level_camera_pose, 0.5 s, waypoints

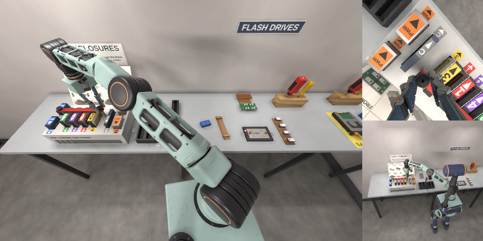R -436 495 474, 0 100 0, -47 0 -88, 26. Base. Head -9 53. Camera 690, 0 79 61, 100 0 0
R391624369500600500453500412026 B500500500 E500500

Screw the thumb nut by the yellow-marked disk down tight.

R391624369500600500400500508000 B500499500 E501500
